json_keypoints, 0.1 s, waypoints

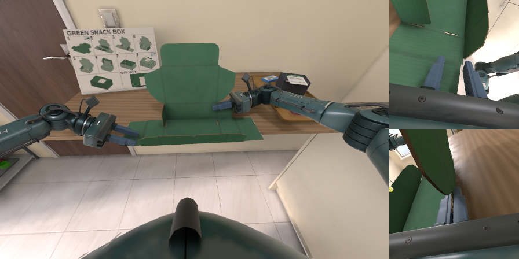R 574 -108 950, -4 98 -21, 98 0 -19, 1. L 442 188 923, 1 -88 -47, -100 -2 1, 32. Base. Camera 111 -4 1260, 73 -3 -68, -5 -100 0
{"right": {"points": [579.5, -225.5, 975.7, 563.6, -108.3, 952.4, 584.7, -108.2, 948.4]}, "left": {"points": [440.1, 294.6, 978.7, 415.8, 188.0, 923.0, 467.3, 188.9, 922.6]}, "base": [0.0, 0.0, 0.000]}

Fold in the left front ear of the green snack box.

{"right": {"points": [579.7, -224.6, 973.2, 564.5, -108.2, 946.3, 584.1, -108.2, 942.5]}, "left": {"points": [426.7, 292.6, 971.5, 402.1, 183.5, 920.9, 453.6, 184.2, 920.6]}, "base": [-0.1, 0.4, 0.000]}
